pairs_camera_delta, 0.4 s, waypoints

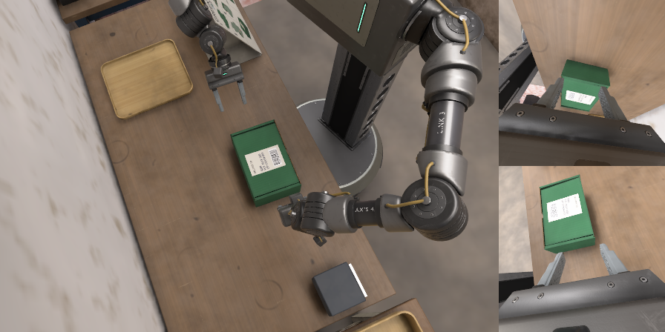R -53 -198 1311, 25 83 49, -95 32 -5, 66. L 128 112 1184, -8 -6 100, -94 33 -5, 66. Base. Camera 1325, -6 -34 -94

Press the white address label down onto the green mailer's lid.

done
